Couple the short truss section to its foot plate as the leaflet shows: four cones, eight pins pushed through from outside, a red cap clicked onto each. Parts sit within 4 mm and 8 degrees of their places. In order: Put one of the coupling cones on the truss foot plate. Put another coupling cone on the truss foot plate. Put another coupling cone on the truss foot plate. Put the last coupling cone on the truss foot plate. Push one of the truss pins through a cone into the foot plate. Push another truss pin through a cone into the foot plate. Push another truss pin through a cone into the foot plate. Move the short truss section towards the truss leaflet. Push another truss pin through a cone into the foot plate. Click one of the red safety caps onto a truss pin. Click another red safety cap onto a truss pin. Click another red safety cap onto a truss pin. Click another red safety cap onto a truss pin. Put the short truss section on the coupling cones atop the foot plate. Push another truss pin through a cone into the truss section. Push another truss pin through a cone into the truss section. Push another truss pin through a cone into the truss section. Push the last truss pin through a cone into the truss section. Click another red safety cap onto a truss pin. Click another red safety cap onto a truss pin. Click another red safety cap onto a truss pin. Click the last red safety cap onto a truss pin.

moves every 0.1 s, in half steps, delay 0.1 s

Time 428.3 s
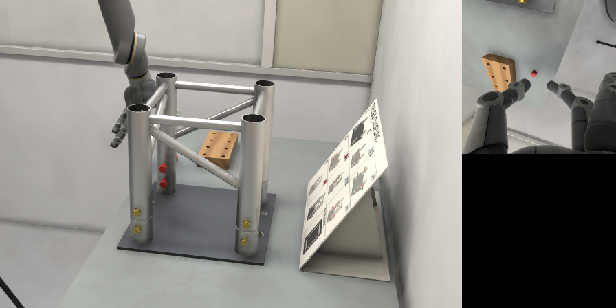C524 R455665655523593530403522507031t500471676i530622659m500526678r470625657e405509621

R513514514529522502500
R513516514529522502500
R513516514529524502500
R513516514529524502500
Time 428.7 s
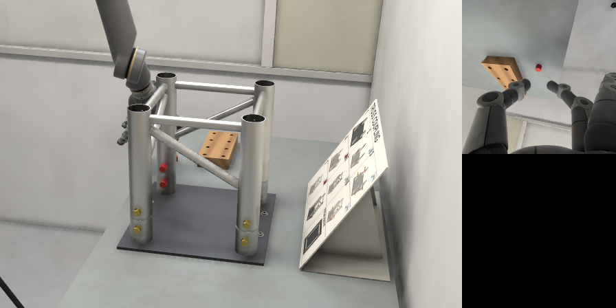C524 R458668658526586543405516526031t500471676i530622659m500526678r470625657e408516620

R510518515527524501500
R509518516528524499500
R509516516528524499500
R508518514528522499500
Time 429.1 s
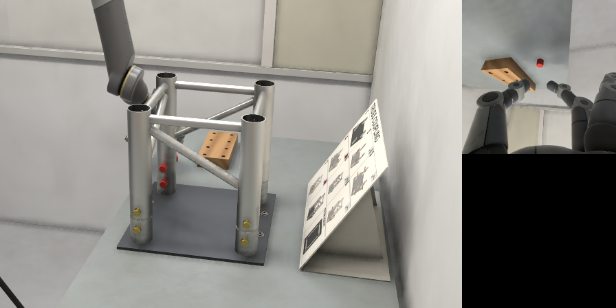C524 R461671663536575556413506548031t500471676i530622659m500526678r470625657e411524618

R505524512522518498500
R502530508514514499500
R502530505
R499524502503502499500
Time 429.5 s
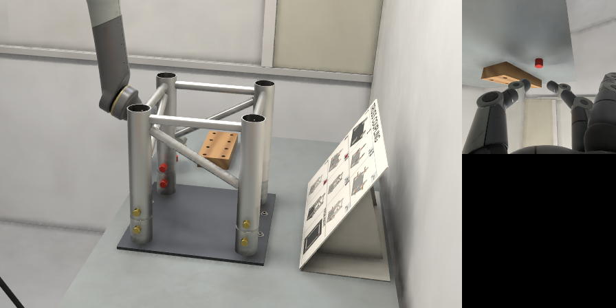C524 R463676666544565561421497561031t500471676i530622659m500526678r470625657e413534617

R498514499
hold
hold
hold
